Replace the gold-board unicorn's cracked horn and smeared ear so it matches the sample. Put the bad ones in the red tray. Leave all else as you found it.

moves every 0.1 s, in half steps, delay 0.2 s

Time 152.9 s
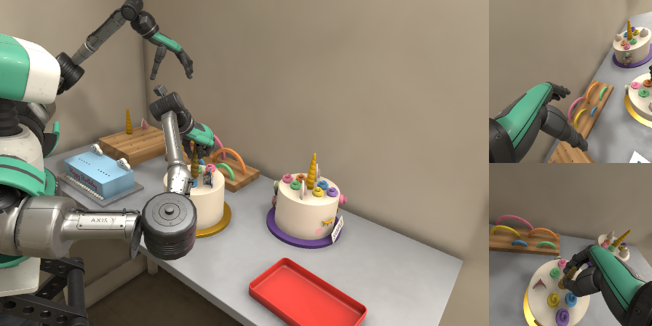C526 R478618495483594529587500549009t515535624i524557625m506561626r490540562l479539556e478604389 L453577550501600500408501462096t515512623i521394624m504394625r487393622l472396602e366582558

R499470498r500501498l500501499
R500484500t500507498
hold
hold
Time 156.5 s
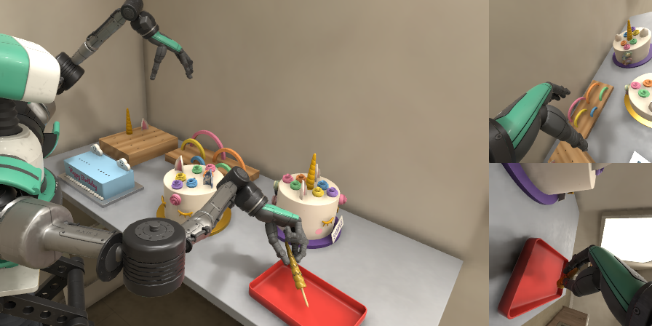C526 R541649421525571434593500536008t515535624i524556625m506560625r490542559l479541553e476600366 L453577550501600500408501462096t515512623i521394624m504394625r487393622l472396602e366582558

hold
R500500500
R500508500
R500522500
R500532500t500503499i500499499m500498499
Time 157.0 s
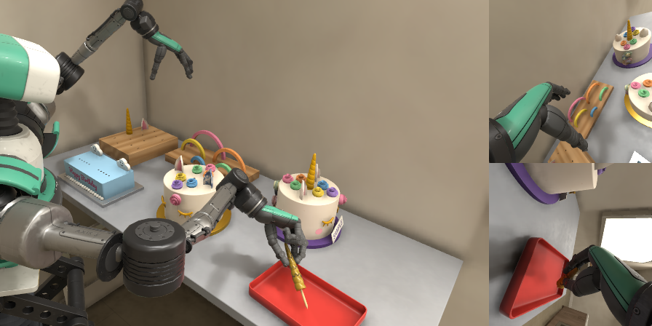C526 R541649421525571434593500536008t515535624i524556625m506560625r490542559l479541553e476601366 L453577550501600500408501462096t515512623i521394624m504394625r487393622l472396602e366582558

R500534500t500499500i500499500m500499500
R500526500i500501500m500501500
Rt500499500i500502500m500502500
Rt500498500i500503500m500503500
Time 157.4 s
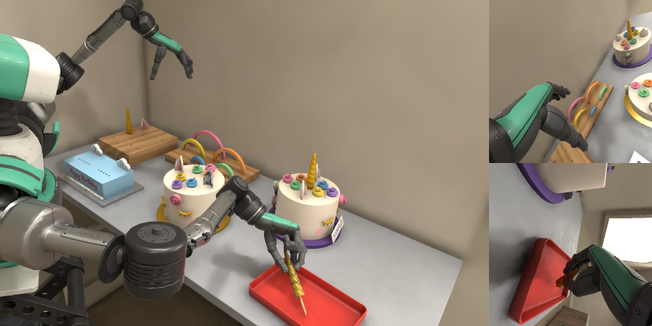C526 R541655421525571434593500536008t515534624i524556625m506560625r490542559l479541553e476603367 L453577550501600500408501462096t515512623i521394624m504394625r487393622l472396602e366582558

Rt500497500i500504500m500503500
Rt500493500i500508500m500506500r500500502l500500502
Rt500495500i500507500m500504500r500499505l500500503
Rl500498505
